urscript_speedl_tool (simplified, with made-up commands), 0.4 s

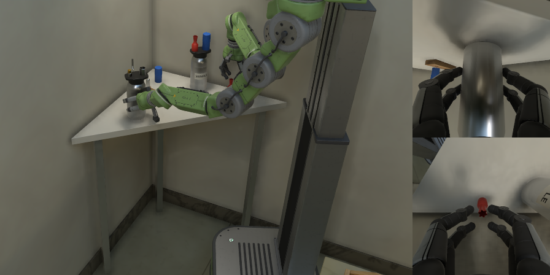R 177 1037 2001, 3 100 8, -93 0 36, 24, tips 18 -20 147, 18 20 147, -18 20 147, -18 -20 147. L -215 1057 1765, -49 54 69, -82 0 -58, 67, tips 19 43 146, 18 -40 147, -18 -39 147, -18 43 147. Base. Camera 1942, 3 57 82, 100 -6 0

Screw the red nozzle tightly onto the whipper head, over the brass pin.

right: speedl(in_tool([0.011, 0.011, 0.068, -0.02, -0.02, -0.01]), a=5)
right: rq_move(207)
right: set_thumb([0.000, 0.000, 0.000])
right: set_index([0.000, 0.000, 0.000])
right: set_middle([0.000, 0.000, 0.000])
right: set_ring([0.000, 0.000, 0.000])
left: speedl(in_tool([0.000, 0.000, 0.000, 0.00, 0.00, 0.00]), a=5)
left: rq_move(150)
left: set_thumb([0.000, 0.000, 0.000])
left: set_index([0.000, 0.000, 0.000])
left: set_middle([0.000, 0.000, 0.000])
left: set_ring([0.000, 0.000, 0.000])
set_base([0.000, 0.000, 0.000])
